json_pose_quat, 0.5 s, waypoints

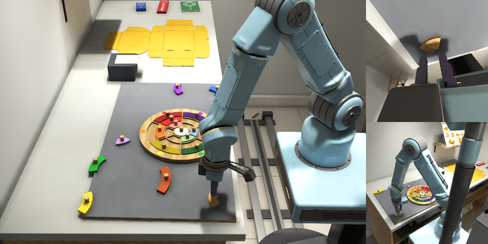R 399 175 70, 0 0 -100, -17 -99 0, 21. Base. Camera 468 958 859, 2 -81 -58, -100 -2 0
{"arm": {"position": [0.399, 0.175, 0.070], "rotation": [0.002, -0.996, 0.085, -0.001], "gripper": 0.021}, "base": [0.000, 0.000, 0.000]}

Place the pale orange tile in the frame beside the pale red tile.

{"arm": {"position": [0.400, 0.173, 0.044], "rotation": [0.002, -0.996, 0.087, 0.000]}}
